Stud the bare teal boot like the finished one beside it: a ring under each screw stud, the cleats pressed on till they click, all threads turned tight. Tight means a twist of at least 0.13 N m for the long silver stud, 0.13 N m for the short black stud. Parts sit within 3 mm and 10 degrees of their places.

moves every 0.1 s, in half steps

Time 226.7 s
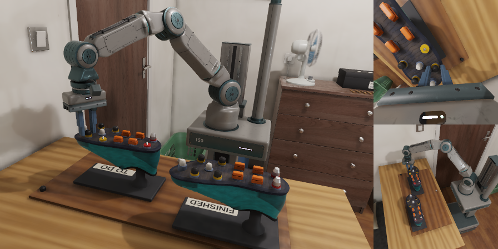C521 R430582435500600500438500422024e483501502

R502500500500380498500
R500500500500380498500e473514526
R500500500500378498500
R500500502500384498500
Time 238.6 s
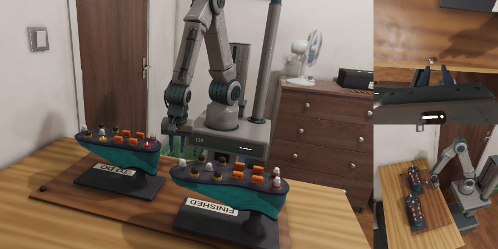C521 R499614474501598520400500504028e518479504

R521546505502460500500
R510524503502478500500
R502508502
hold
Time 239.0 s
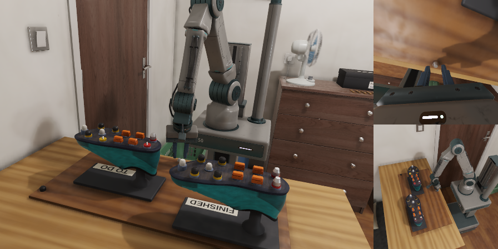C521 R501618475498598521401500489028e516481499

hold
hold
R500518500
R500534500
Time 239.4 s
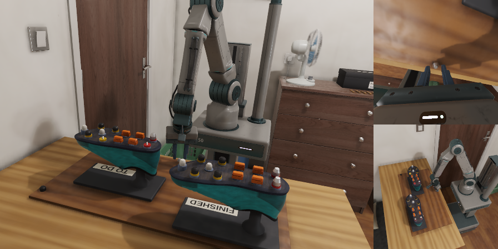C521 R501621475498598521401500490028e516482498

R500530500
R500512500
hold
hold
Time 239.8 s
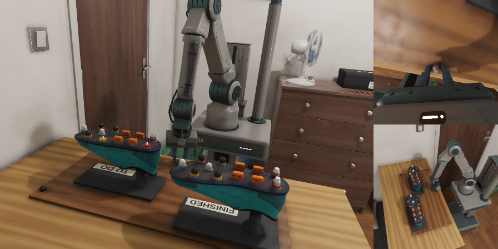C521 R501623475498598521401500490028e514484495

R500500500500500502472
R500500500
hold
hold
hold
